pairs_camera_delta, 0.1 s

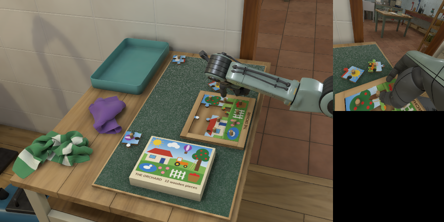R 234 -71 1299, -11 49 86, 90 -32 29, 16, tips 20 32 149, 20 81 150, 8 53 87, -13 49 79. Camera 1674, -6 -78 -62

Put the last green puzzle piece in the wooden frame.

position x=+24 y=-31 z=+37 rotation rx=+0.1 ry=+6.0 rz=+4.9 thumb thumb_x=+0 thumb_y=-1 thumb_z=+0 index index_x=+0 index_y=+0 index_z=+0 middle middle_x=+0 middle_y=+0 middle_z=+1 ring ring_x=+0 ring_y=+0 ring_z=+0
